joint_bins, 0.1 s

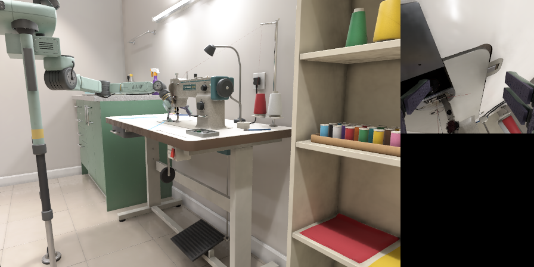R joints -52 83 89 96 84 54 -119, 833 -103 771, 31 -55 -77, 91 -6 41, 111. Torso joints 581. Base. Camera 91 -1484 923, 52 84 -15, 85 -53 -1

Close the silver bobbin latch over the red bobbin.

128 128 128 128 128 128 128 234 128 128 128 128
